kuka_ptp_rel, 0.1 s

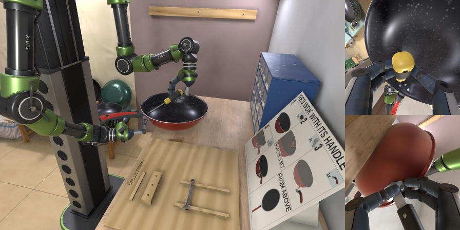R joints -82 -26 76 71 66 -94, 273 29 944, 54 73 41, -79 29 54, 7, tips 0 -13 130, 12 12 130, -12 11 130. L joints -2 -4 120 -160 104 -12, 375 164 1009, -46 -7 -89, 81 -44 -38, 25, tips 0 21 144, 12 -21 145, -12 -21 146. Torso joints 753. Base. Camera 679 -741 1439, -29 82 -49, 94 34 2

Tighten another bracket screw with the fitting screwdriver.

R: PTP_REL {A1 -0.22, A2 0.03, A3 -0.04, A4 0.15, A5 0.16, A6 -0.04}
R: GRIP(2.3)
R: SET_thumb({thumb_x 0.0, thumb_y 5.2, thumb_z -0.2})
R: SET_index({index_x 0.0, index_y -5.0, index_z 0.1})
R: SET_middle({middle_x 0.0, middle_y -5.1, middle_z 0.5})
L: GRIP(10.1)
